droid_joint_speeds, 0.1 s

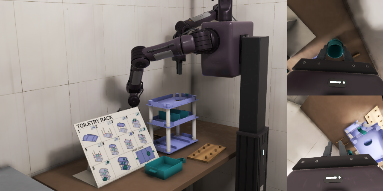R joints 132 37 -127 117 -67 24 111, 436 -169 399, 0 0 -100, -79 61 0, 22. L joints 78 24 -125 68 -48 3 3, 516 195 69, 0 0 -100, 71 -71 0, 49. Torso joints 873. Base. Camera -673 1607 685, 61 -77 -20, -79 -62 -3

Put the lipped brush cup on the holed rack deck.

[0.00, 0.00, 0.00, 0.01, 0.00, 0.00, 0.01, 0.80, 0.24, 0.18, 0.07, 0.36, -0.19, -0.05, 0.07, 0.64, 0.001, 0.000, 0.000, 0.00]
